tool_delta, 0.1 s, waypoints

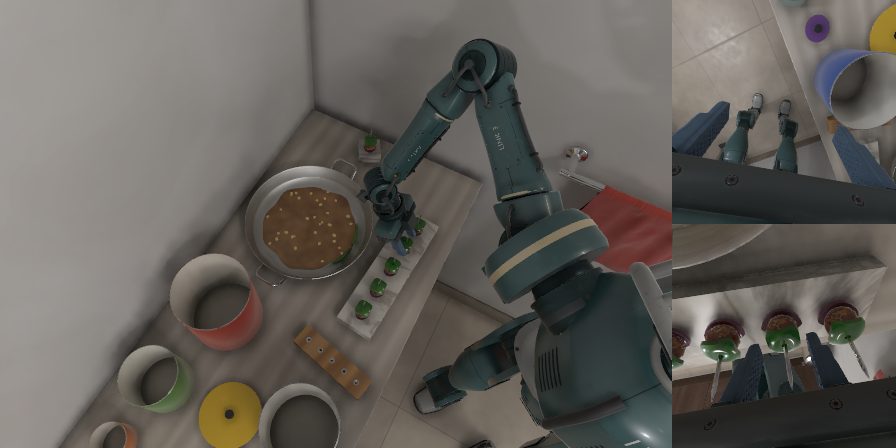R 174 1008 472, 37 91 -19, 46 0 89, 47. L 27 780 -73, 0 100 0, -42 0 91, 110. Base. Camera 1083, 0 89 46, 100 -1 0

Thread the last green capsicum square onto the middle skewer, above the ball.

R502501501500499502497 L500500501 B500500500
